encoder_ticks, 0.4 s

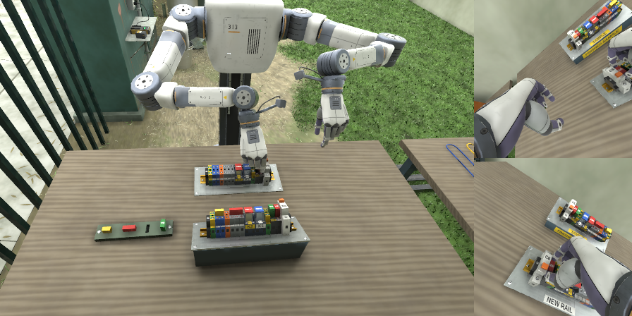R joints 70 22 -75 99 39 -79 77, 592 11 67, 0 18 -98, 100 0 0, 9, tips 16 29 124, 16 62 125, 7 45 63, -10 43 56, -22 42 51. L joints 89 54 -83 116 59 -78 64, 559 199 153, 0 0 -100, -100 0 0, 26, tips 15 -18 124, 15 -75 125, 7 -43 74, -10 -40 66, -21 -40 59. Torso joints 665. Base. Camera 1140 -158 693, -68 11 -72, 10 99 5
2843,2299,1193,3170,2496,1144,2920,9,16,29,124,16,62,125,7,45,63,-10,43,56,-22,42,51,3057,2657,1107,3363,2721,1155,2773,26,15,-18,124,15,-75,125,7,-43,74,-10,-40,66,-21,-40,59,665,0,0,2048

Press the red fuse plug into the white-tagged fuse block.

2825,2298,1184,3155,2482,1163,2918,0,19,62,109,21,30,109,7,45,62,-10,42,56,-21,41,51,3056,2654,1106,3355,2722,1158,2769,26,15,-17,124,15,-75,125,7,-43,73,-10,-40,66,-21,-40,59,665,0,0,2048
